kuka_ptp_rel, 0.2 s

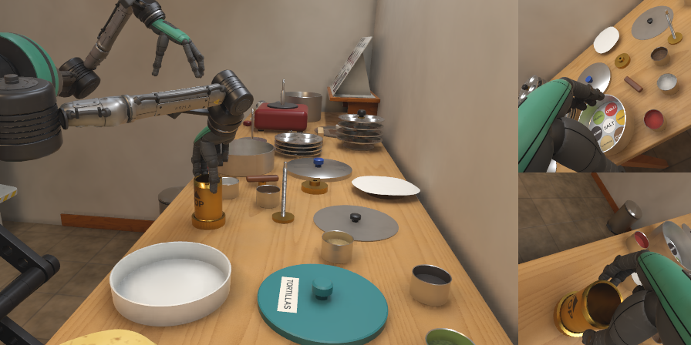R joints 95 -6 -82 43 117 -83 -75, 510 140 99, 0 -1 -100, -53 85 -1, 62, tips 15 8 124, 24 85 126, 6 86 126, -10 40 66, -21 39 59. L joints -34 77 86 120 92 -98 18, 358 426 295, 0 0 -100, -100 0 0, 96, tips 15 12 123, 21 -106 124, 4 -106 125, -13 -107 122, -28 -104 102. Torso joints 233. Base. Camera 712 -647 384, -11 94 -31, 99 12 2

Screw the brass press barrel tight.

R: PTP_REL {A1 -0.32, A2 1.77, A3 0.02, A4 2.93, A5 -0.46, A6 1.76, A7 1.61}
R: GRIP(39.5)
R: SET_thumb({thumb_x 0.1, thumb_y 5.4, thumb_z 0.1})
R: SET_index({index_x 0.0, index_y -6.4, index_z 0.1})
R: SET_middle({middle_x 0.0, middle_y -2.2, middle_z 0.0})
L: PTP_REL {A1 -0.03, A2 0.05, A3 -0.04, A4 -0.05, A5 -0.02, A6 0.04, A7 0.00}
